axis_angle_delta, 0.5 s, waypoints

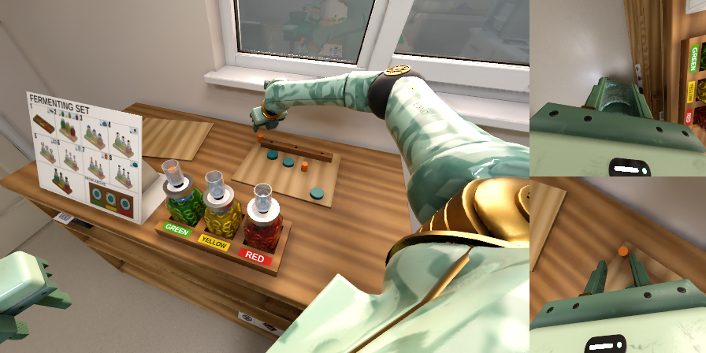R 669 -479 99, 56 -14 -82, -24 -97 0, 40. L 403 149 168, 17 2 -98, 9 -100 0, 40. Base. Head -40 45. Camera 143 -53 519, 54 -45 -71, -64 -77 0

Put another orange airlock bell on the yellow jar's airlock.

right position: 0.6 -1.5 -2.6; rotation: -0.08 -0.87 -0.48 1.8
left position: 0.0 0.0 0.0
base: 0.0 0.0 0.0
